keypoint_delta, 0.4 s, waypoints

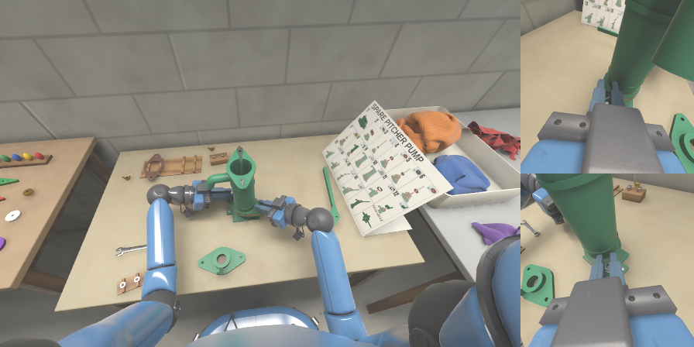R 1 640 377, -73 47 50, 56 0 83, 12. L -116 639 425, 91 34 25, 27 0 -96, 12. Base. Camera 716, 0 77 63, 100 0 0

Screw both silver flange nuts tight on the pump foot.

R476500475528500548567499552 L496501538496499411519499443 B500500500
